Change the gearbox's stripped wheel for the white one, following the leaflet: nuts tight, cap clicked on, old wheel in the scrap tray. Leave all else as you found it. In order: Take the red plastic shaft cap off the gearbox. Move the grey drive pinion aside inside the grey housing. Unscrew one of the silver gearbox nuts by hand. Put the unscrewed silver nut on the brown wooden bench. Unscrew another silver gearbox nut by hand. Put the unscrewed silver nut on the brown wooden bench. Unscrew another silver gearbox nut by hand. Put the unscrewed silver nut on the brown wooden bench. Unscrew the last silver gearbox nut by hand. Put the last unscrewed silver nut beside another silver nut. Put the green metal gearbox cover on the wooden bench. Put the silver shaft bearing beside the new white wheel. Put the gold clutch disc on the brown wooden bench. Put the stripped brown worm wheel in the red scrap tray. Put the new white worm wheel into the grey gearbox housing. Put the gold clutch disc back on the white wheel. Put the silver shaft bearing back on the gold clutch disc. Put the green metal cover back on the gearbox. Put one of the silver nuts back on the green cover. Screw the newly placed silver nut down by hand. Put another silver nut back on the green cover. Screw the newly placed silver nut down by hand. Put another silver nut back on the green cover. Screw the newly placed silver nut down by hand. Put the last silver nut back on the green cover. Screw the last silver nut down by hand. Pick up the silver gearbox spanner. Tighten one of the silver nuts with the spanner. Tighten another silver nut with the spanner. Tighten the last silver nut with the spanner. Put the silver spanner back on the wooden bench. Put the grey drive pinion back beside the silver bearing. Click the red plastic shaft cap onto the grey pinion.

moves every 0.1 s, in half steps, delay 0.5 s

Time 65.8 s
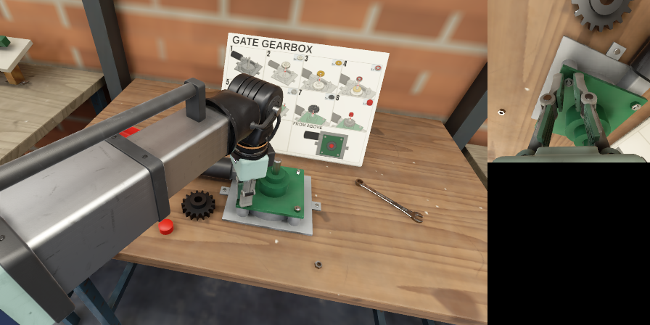C543 R509617342500600500458500591012e495559321

R500500500500500500509
hold
hold
R500500500500526500500
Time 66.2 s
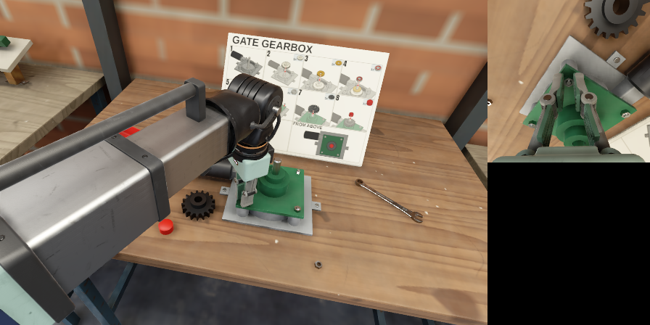C543 R509617342500600500452500588012e495559321

R500500500500572500500
R500500500500616500500
R500500500500642500500
R500500500500652500500
